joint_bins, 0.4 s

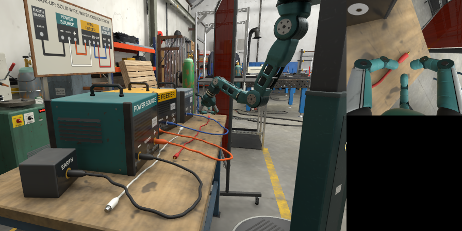R joints -3 18 95 12 -78 97, 596 -19 49, 44 -44 -79, -34 -89 31, 30, tips 0 -23 136, 20 12 136, -20 12 136. Torso joints 665. Base. Camera -474 959 344, 82 -53 -22, -55 -84 -1

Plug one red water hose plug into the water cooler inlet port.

137 135 102 135 144 113 52 128 128 128 128 128 128 128 128 128 128 128 128 128
